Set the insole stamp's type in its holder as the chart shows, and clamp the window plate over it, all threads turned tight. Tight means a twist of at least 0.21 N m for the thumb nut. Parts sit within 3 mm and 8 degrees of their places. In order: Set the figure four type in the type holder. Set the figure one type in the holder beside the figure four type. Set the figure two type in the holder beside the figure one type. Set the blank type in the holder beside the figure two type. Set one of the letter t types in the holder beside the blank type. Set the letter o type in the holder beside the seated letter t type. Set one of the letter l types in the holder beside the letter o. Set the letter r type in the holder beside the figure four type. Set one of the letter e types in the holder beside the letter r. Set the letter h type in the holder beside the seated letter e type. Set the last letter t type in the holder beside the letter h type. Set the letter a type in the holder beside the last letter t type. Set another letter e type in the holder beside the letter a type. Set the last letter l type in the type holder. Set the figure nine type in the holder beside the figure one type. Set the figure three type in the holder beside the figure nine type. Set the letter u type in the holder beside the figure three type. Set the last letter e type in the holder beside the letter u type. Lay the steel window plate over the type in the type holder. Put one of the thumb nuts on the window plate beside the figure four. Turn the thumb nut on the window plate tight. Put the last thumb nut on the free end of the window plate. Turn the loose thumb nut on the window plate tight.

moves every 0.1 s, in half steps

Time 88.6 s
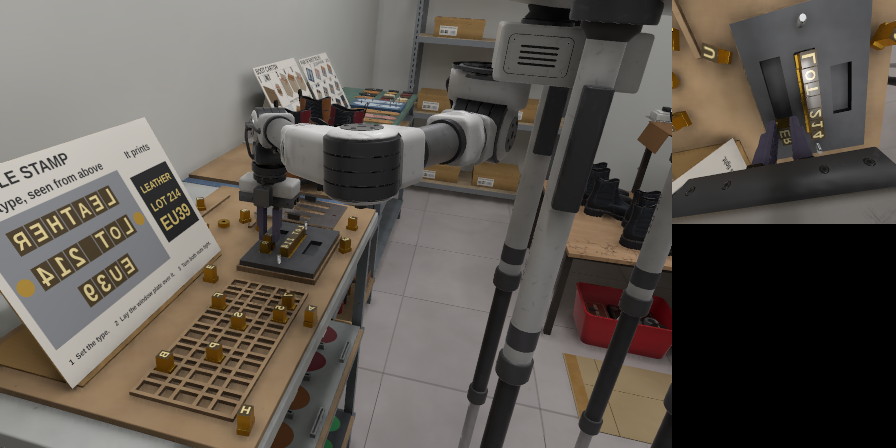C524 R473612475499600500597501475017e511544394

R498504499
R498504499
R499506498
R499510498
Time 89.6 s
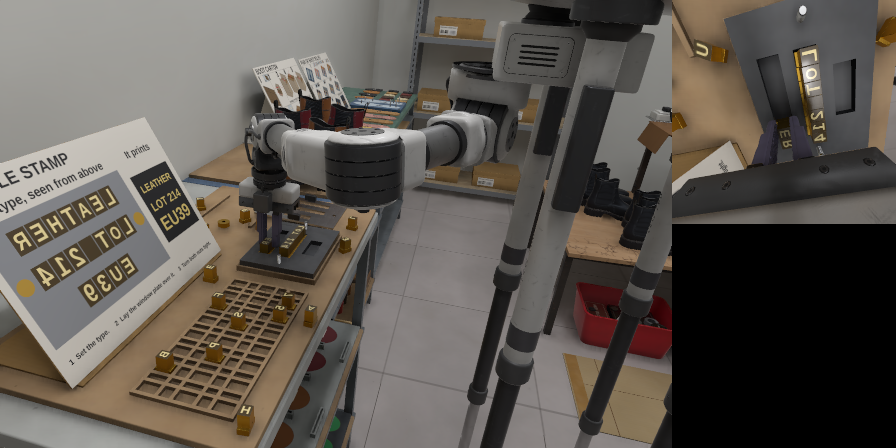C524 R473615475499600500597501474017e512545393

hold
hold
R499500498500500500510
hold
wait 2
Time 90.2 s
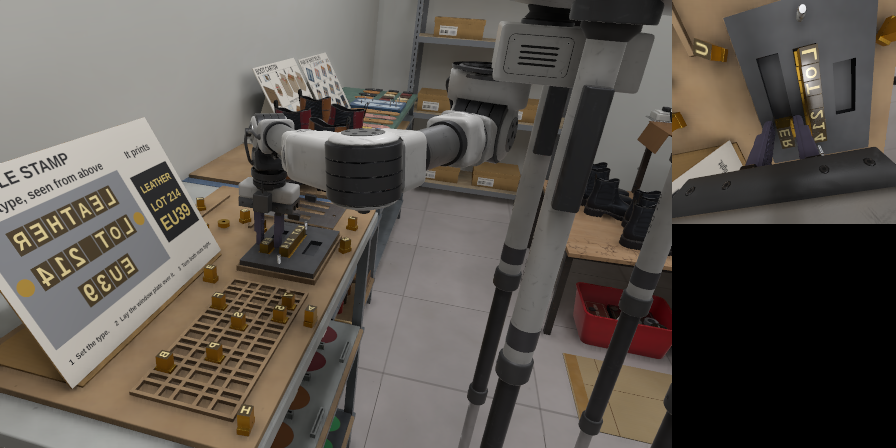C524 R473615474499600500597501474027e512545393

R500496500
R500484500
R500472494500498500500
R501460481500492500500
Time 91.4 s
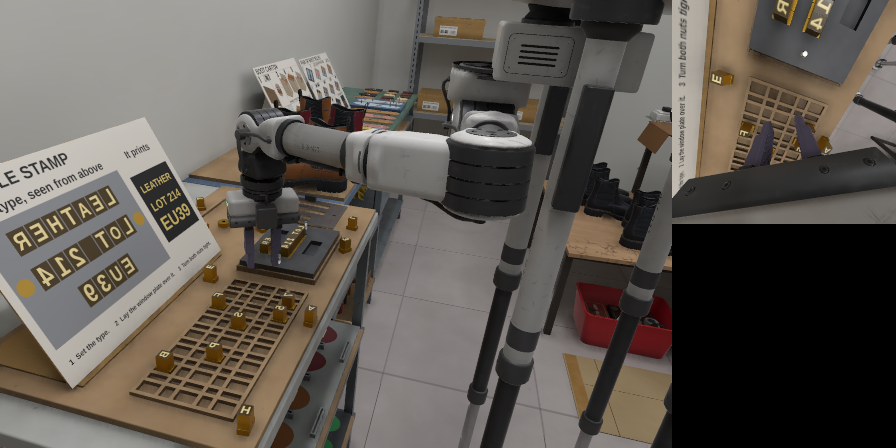C524 R475605436499600500595501531030e544540377

R507502383499450498500e575498485
R507500383500450500500e568496491
R507500384500450500500
R507500384500450500500
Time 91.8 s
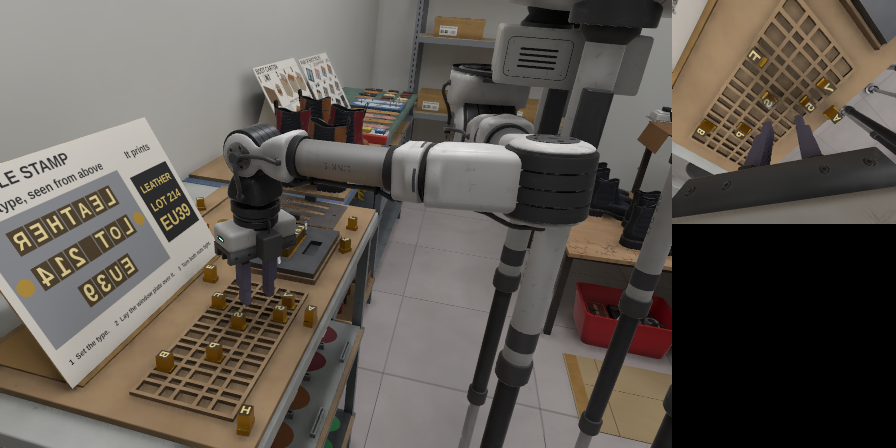C524 R476605410500600501577500564030e559540374

R507500384498450501500
R507500384498450501500
R505504385499450498500
R505510385499450498500
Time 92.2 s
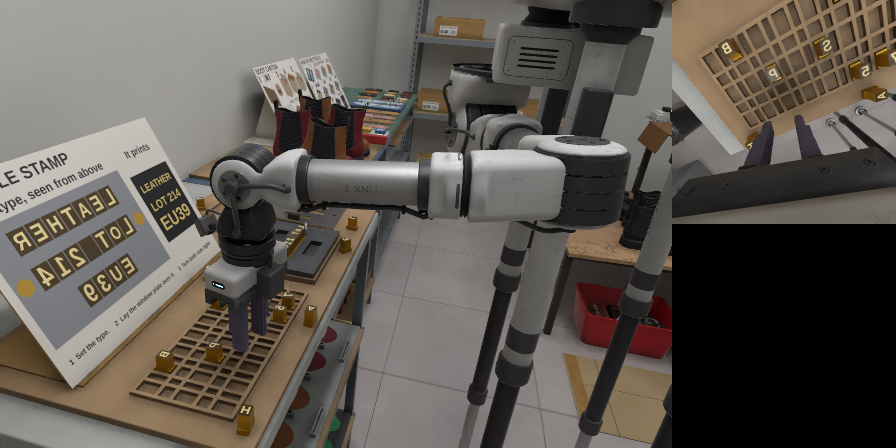C524 R478605385500600501547499588030e567539374

R505516393498454501500
R506522412498462501500
R504522435498472501500
R503516462498484501500
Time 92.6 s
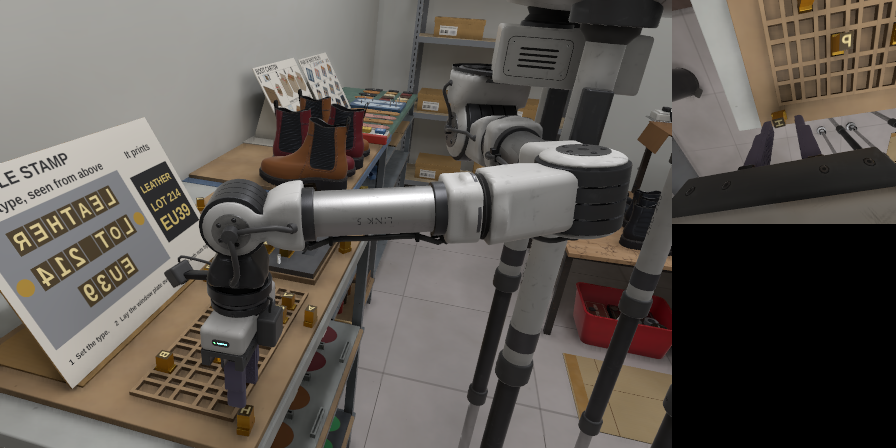C524 R479610364500600500518500598030e568542374

R501510481500492500500
hold
hold
hold
hold
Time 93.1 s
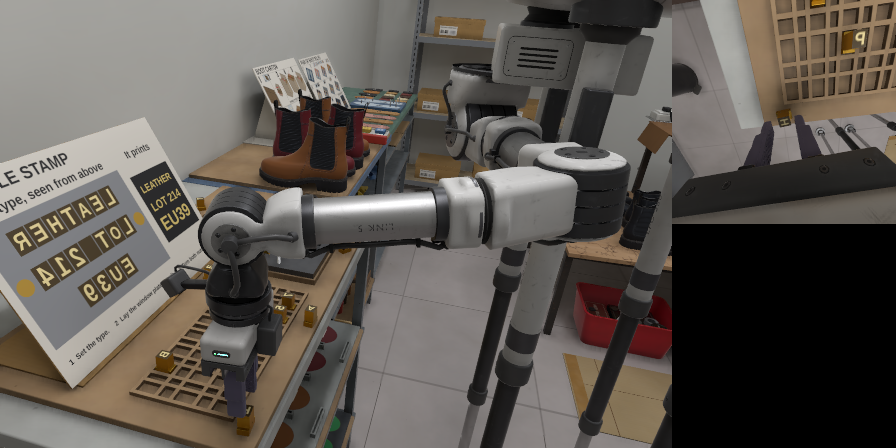C524 R479611363500600500516500599030e568542374

hold
R500508500
R498518501500498500500
R498528501
R498532501498498501500
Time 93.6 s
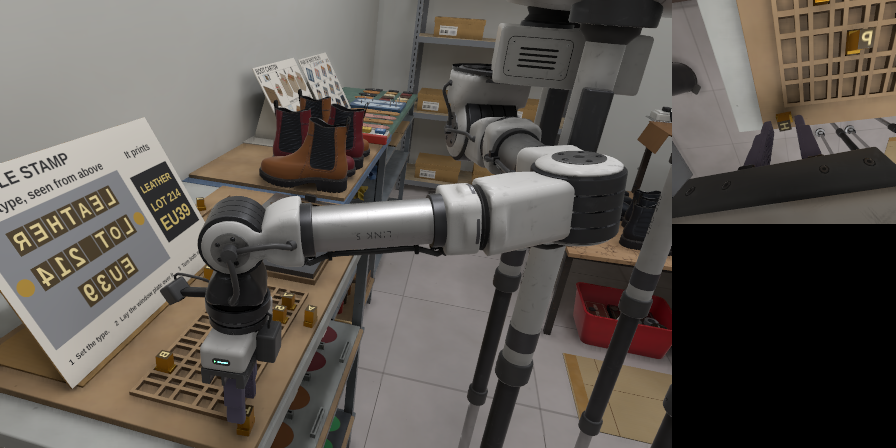C524 R479613363500600500515500599030e568544374

R500526500
R500514500500498500470
R500506500
R498502501500500500500
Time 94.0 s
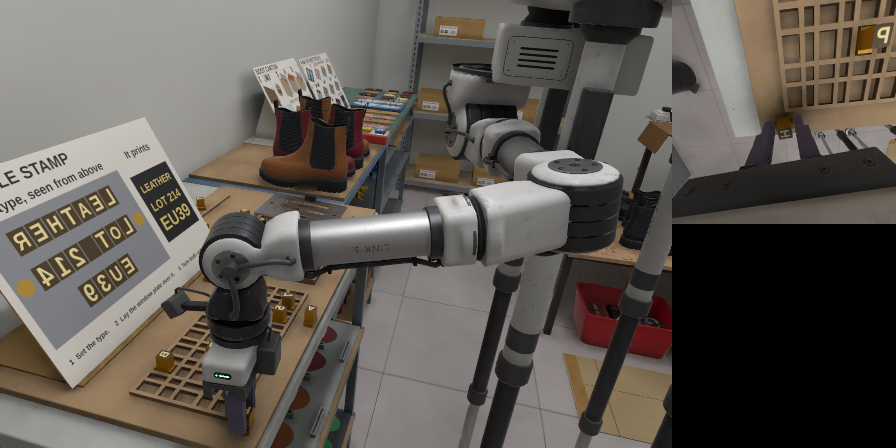C524 R478618363500600500513500599021e567546374

hold
R500498500
R500484500
R501464502500502500500e506488500
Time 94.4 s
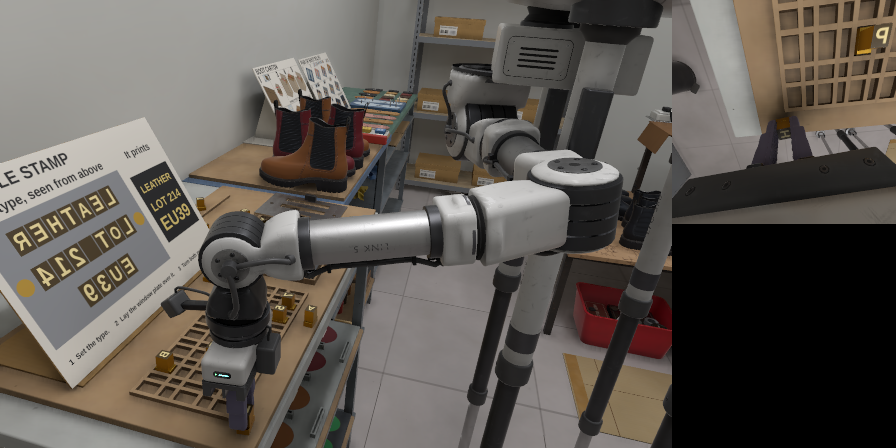C524 R478617363500600500514500599017e567545374

R500446515500506500500e506482500
R500438531500512500500e504474501
R498452556500524500500e502474501
R496472580500534500500
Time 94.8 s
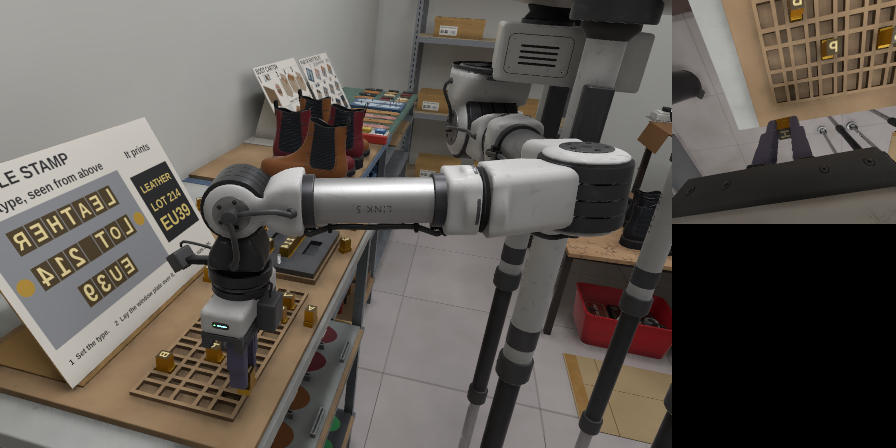C524 R478605370500600500524500597017e569541374

R494488599500540500500
R496494611502544499500
R497498615502546499500
R497500615500548500500
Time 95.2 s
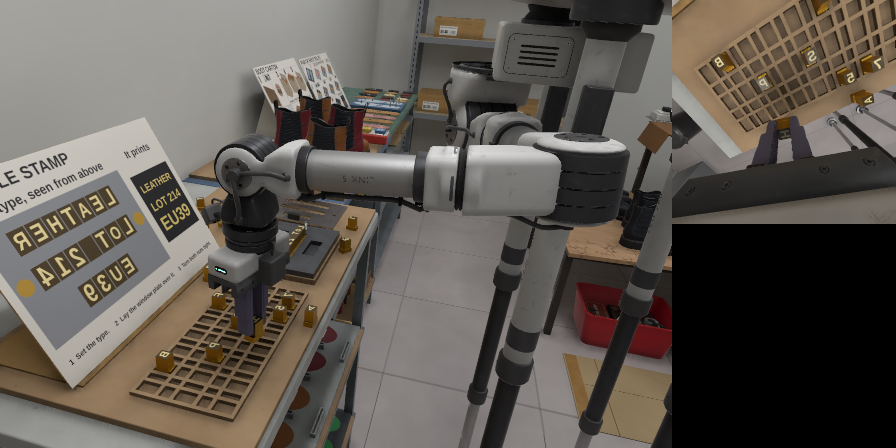C524 R477604390500600500550501587017e566539374

R495500617500548500500
R495498615502548499500
R495498615502546499500
R496498613500546500500
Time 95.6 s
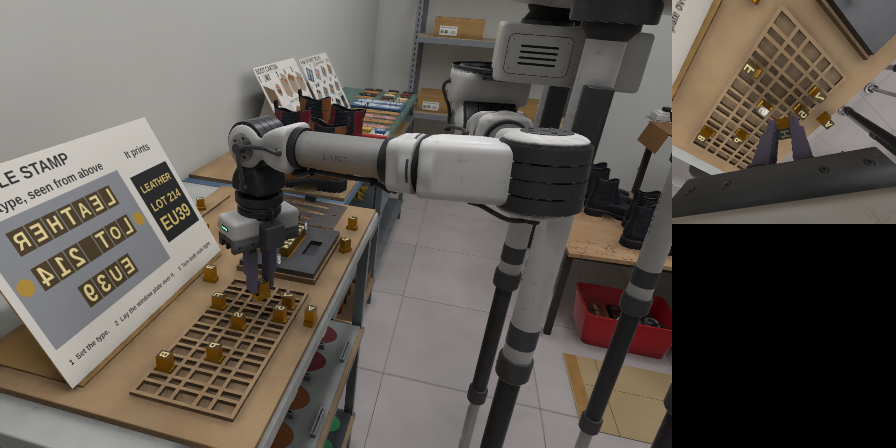C524 R477604418500600500580500560017e556538375

R496498613500548500500e431506512
R495498615502548499500
R495500615502546499500
R494500613500546500500
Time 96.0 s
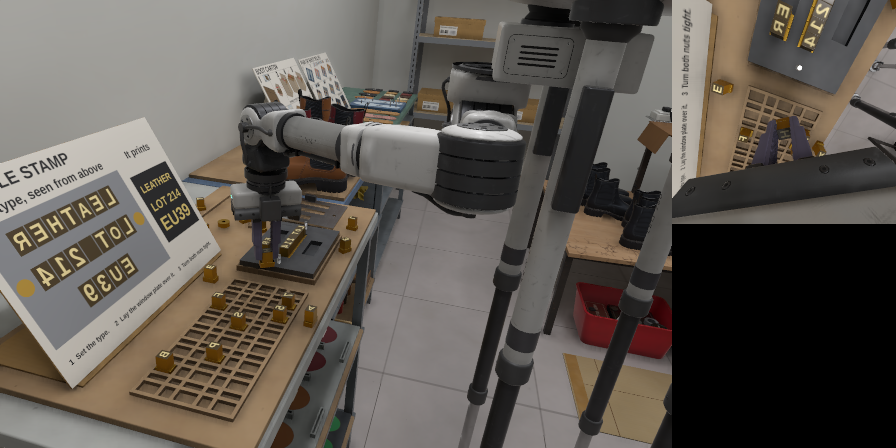C524 R476603443500600500596500528017e539538379

R497498615500548500500
R496498613502546499500
R495500609502544499500
R496502598500540500500
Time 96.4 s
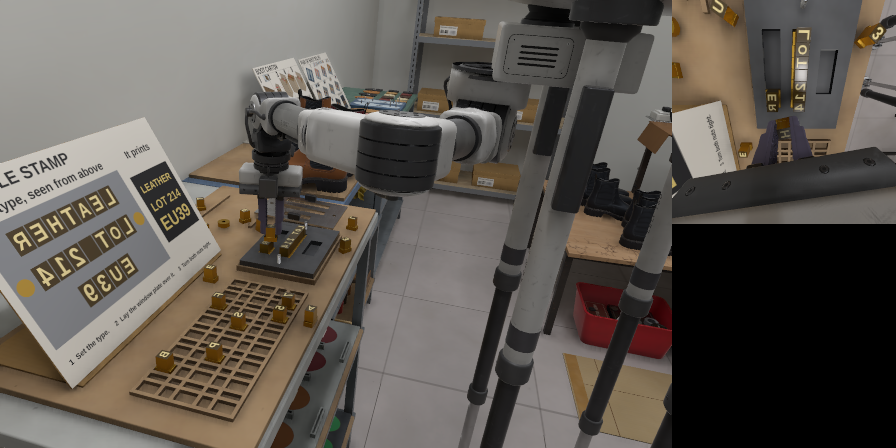C524 R475603468500600500600500493017e518538389

R497510575501532502500
R497520550501522502500
R498528523502512499500
R498530507
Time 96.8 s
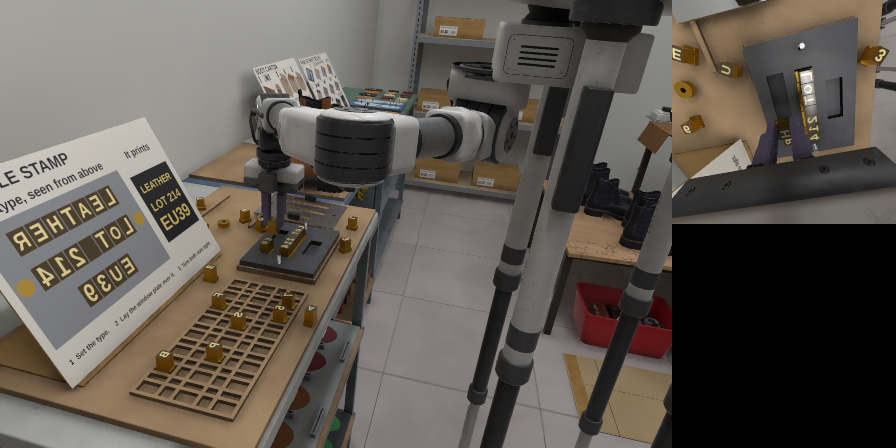C524 R475607480500600500597500475017e508540396

R498524499
R501516496
hold
hold
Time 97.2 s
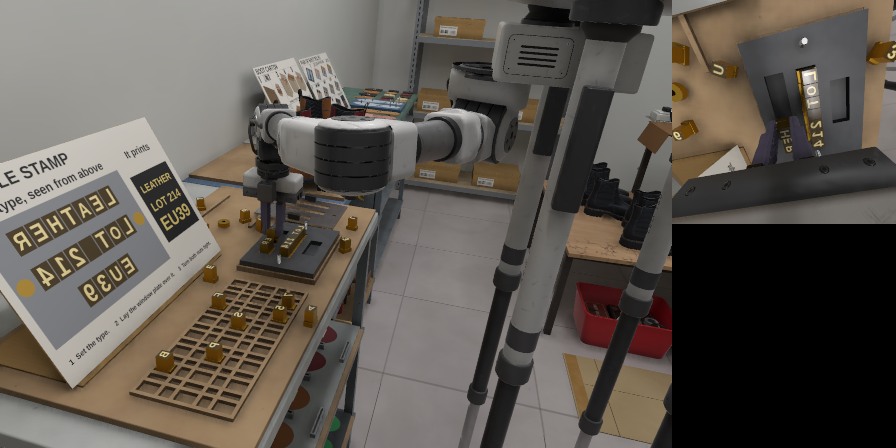C524 R474611480500600500597500475017e508542396

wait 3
R500502500
R498504501
R498504499
R499504498
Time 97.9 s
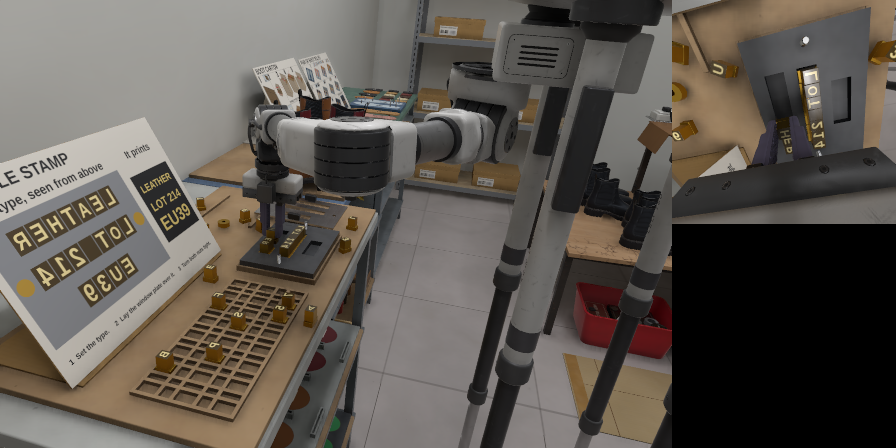C524 R474612480500600500597500475017e508542396

R499504498
R501504498
hold
R498502499
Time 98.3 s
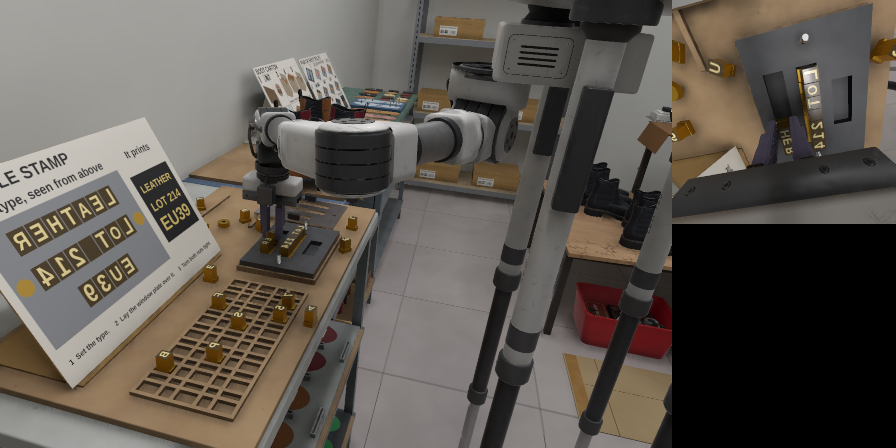C524 R474613479500600500597500475017e509543396

R498504499
R499508496e503512497
R499512496
R499510496
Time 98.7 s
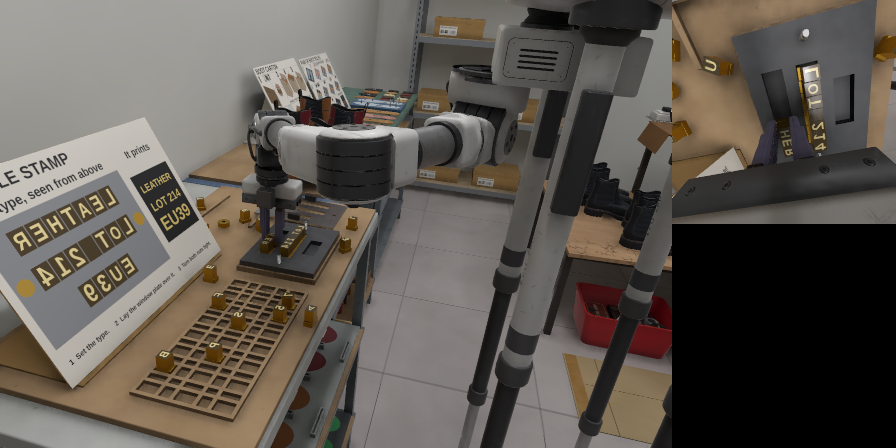C524 R474614478500600500597500475017e509545395

R499506498
hold
hold
R498500499500502500510
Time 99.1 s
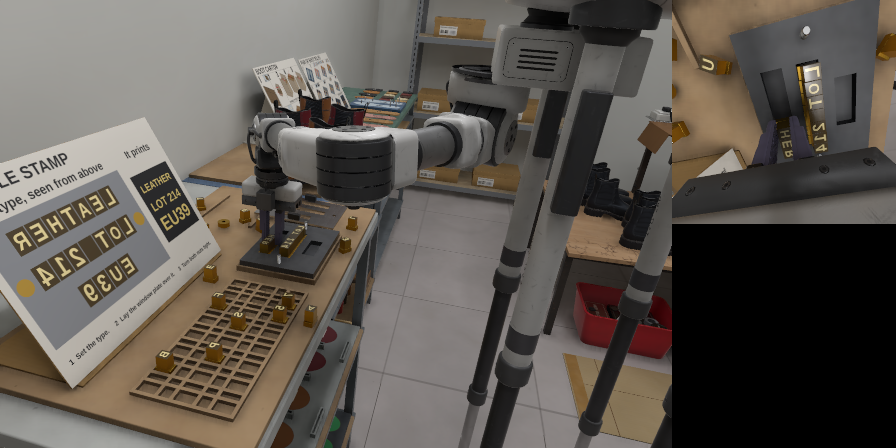C524 R474615478500600500597500475017e509545395

hold
hold
hold
R500500500
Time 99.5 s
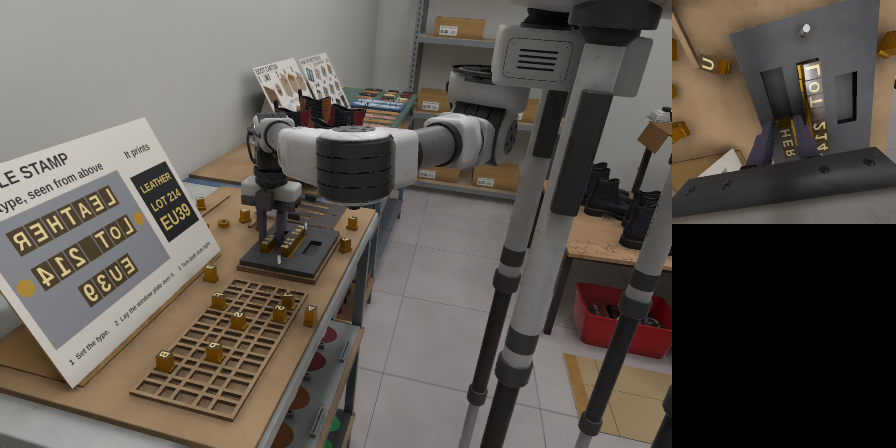C524 R474615478500600500597500474027e509545395

hold
hold
R500490500
R500476500
R502450499
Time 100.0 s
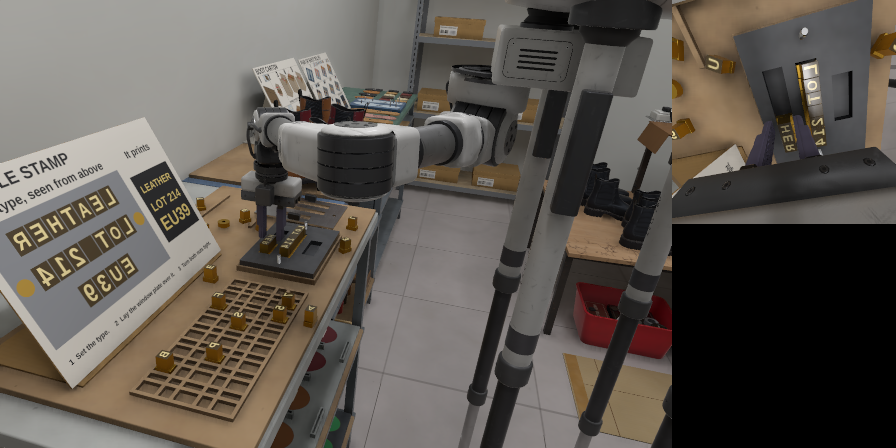C524 R474613478500600500597500474027e509544395

R504432499
R504438499
R502458499
R500478500
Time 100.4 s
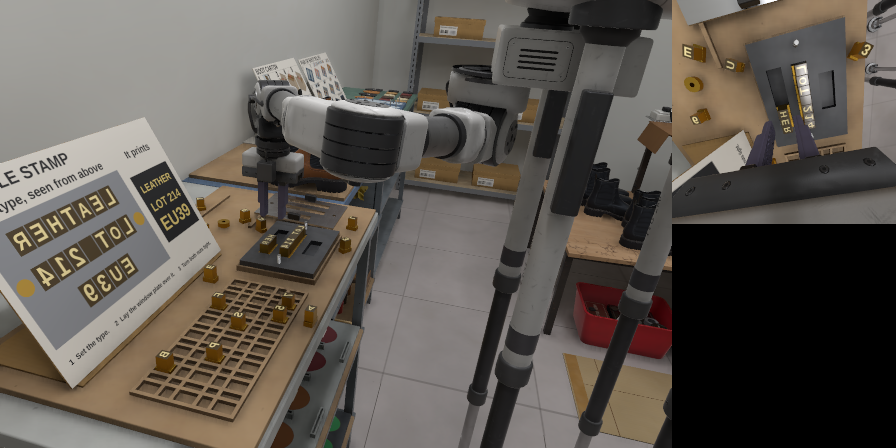C524 R474600478499600500597501474027e511537395

hold
hold
hold
B500502500
B500508500
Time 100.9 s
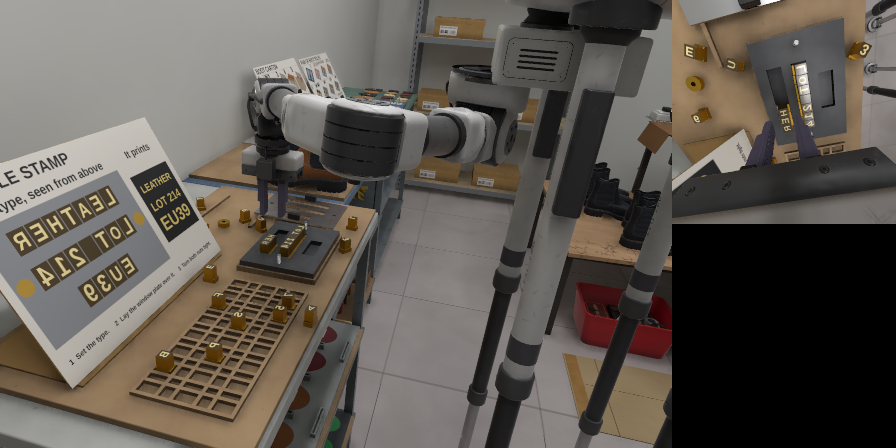C524 R474599478500600500597500474027e511537395

B500518499
B499527499
B499532499
B499533499
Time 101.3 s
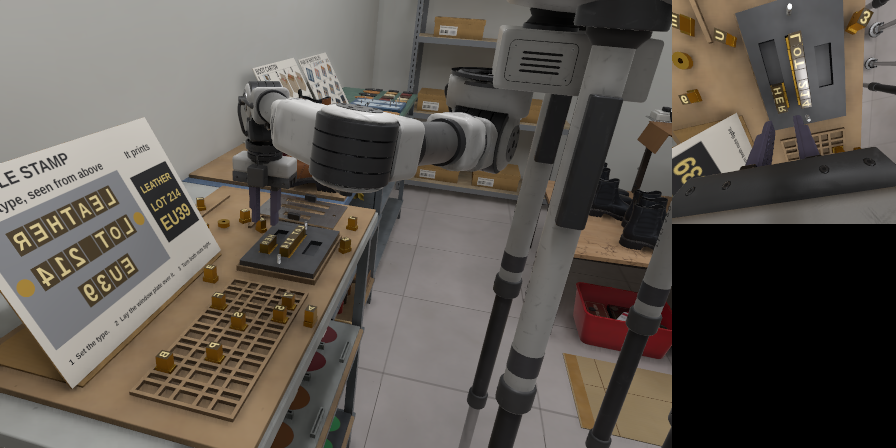C524 R471599466500600500597500474027e508537385

B500531498
B500526499
R500500500 B500517499
B500507500
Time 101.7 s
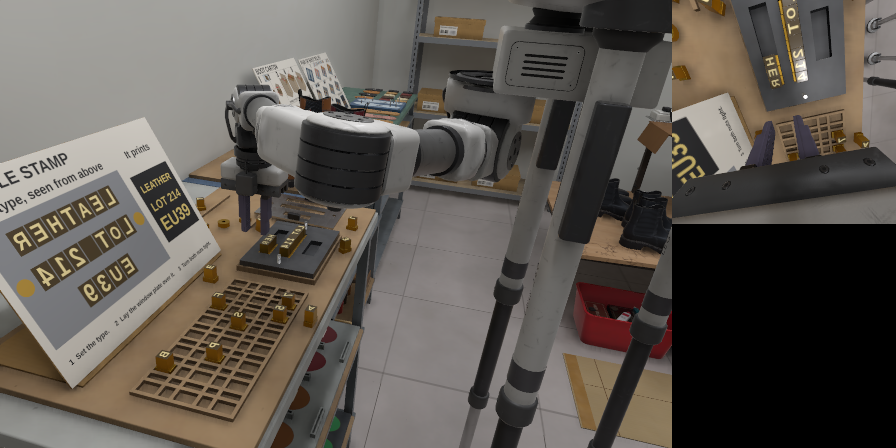C524 R469599457500600501596500473027e505537374

hold
hold
hold
hold
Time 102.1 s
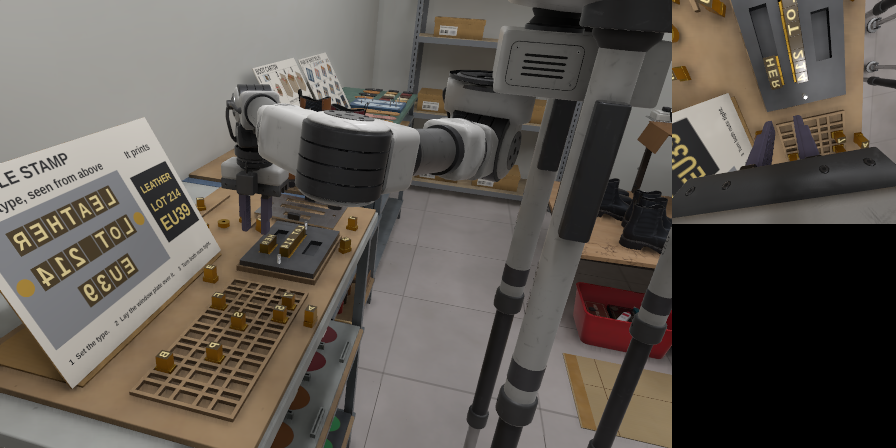C524 R469599458500600500596500473027e505537374

hold
hold
R494500510500498500503
R485502523500494500500
R471504545500490500500
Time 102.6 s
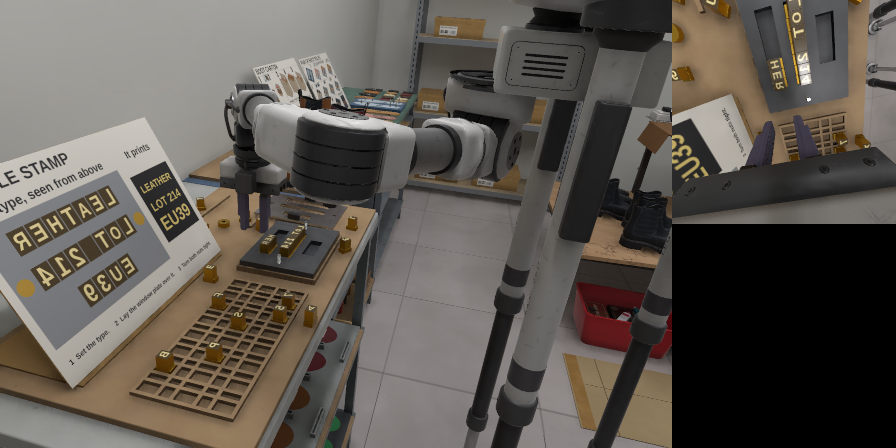C524 R467599460500600500597500475030e502537376

R458506567500484500500
R448508584500480500500
R440508594500478500500
R437508599500476500500
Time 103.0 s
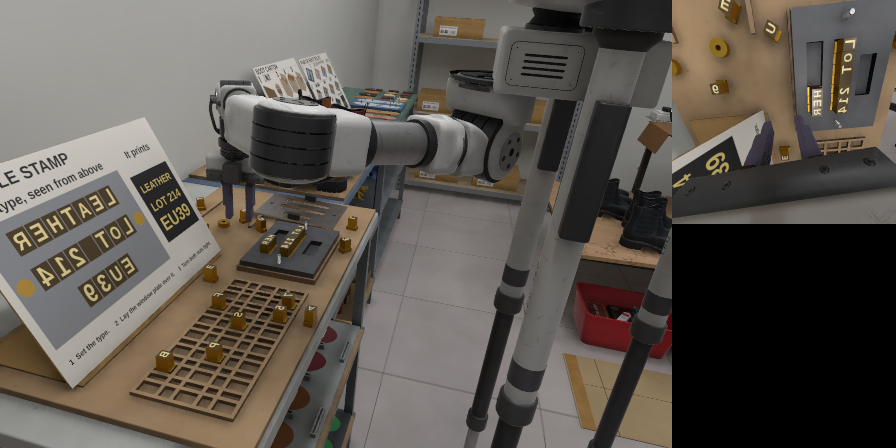C524 R457601477500600500599500489030e488537392

R436508602500476500500
R436508602501476502500
R435508600501476502500
R435508600501476502500
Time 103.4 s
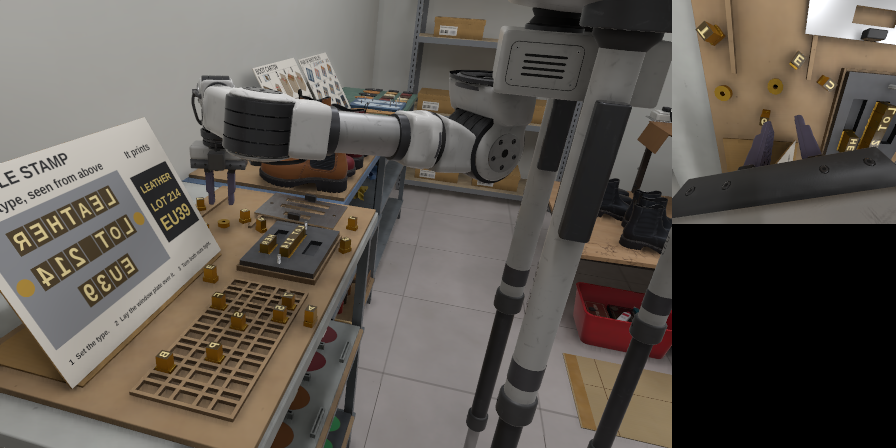C524 R443603499500600500600499508030e477539416

R435510600501476502500
R435516600498476501500
R438522595498476501500
R447526582501480502500
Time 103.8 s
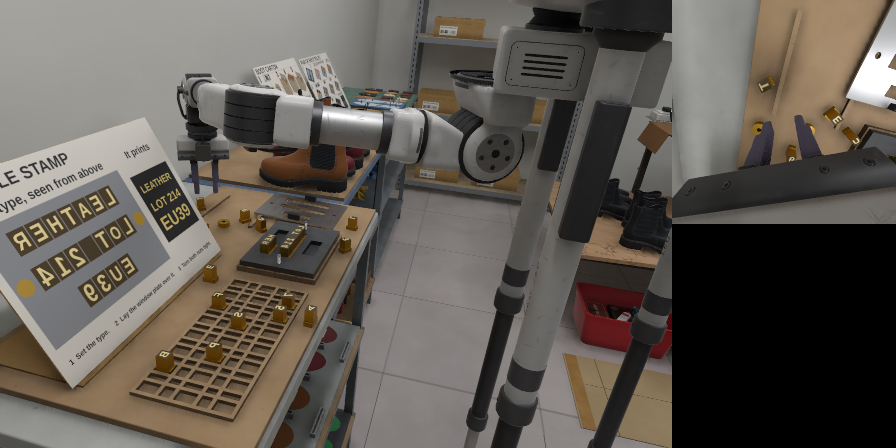C524 R429606521501600499597499526030e472542442

R459528565501484504500
R473522540501490502500
R485514521
hold
